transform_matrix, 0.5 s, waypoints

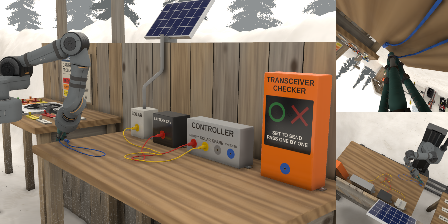R 380 104 34, 12 77 -62, -9 -62 -78, 9. Base. Camera -397 -1595 452, 63 76 -16, 77 -64 0
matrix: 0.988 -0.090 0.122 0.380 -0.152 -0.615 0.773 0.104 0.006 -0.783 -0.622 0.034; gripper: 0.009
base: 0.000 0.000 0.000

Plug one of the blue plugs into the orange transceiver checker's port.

matrix: 0.989 -0.089 0.121 0.357 -0.151 -0.612 0.776 0.095 0.005 -0.786 -0.618 0.077; gripper: 0.000
